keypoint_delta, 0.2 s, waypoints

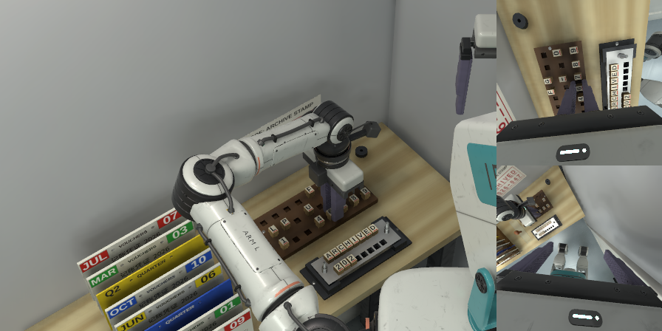R 322 961 902, 0 100 0, 100 0 -10, 128. L 57 1336 994, 1 100 0, 56 0 -83, 16. Camera 2149, -7 76 64, 100 9 0

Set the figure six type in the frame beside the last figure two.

R500500500 L501471497490500513508500487
